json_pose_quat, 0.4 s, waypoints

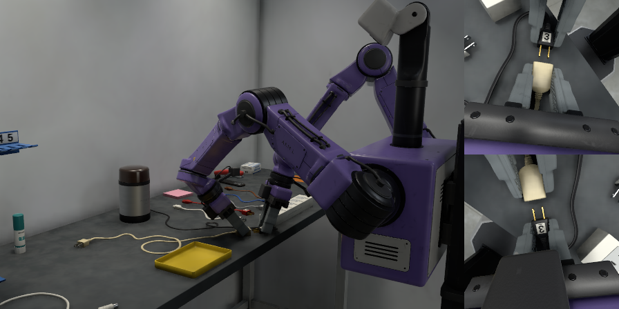R 431 -78 819, 21 23 -95, 74 -68 0, 23. L 477 -27 822, -43 -47 -77, -73 68 0, 27. Camera -202 1110 1262, 52 -83 -18, -85 -53 1
{"right": {"position": [0.431, -0.078, 0.819], "rotation": [0.063, -0.904, -0.397, -0.145], "gripper": 0.023}, "left": {"position": [0.477, -0.027, 0.822], "rotation": [0.311, 0.376, -0.862, 0.137], "gripper": 0.027}}

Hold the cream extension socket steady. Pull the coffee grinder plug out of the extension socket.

{"right": {"position": [0.428, -0.082, 0.819], "rotation": [0.062, -0.904, -0.397, -0.143], "gripper": 0.000}, "left": {"rotation": [0.311, 0.377, -0.862, 0.136], "gripper": 0.017}}
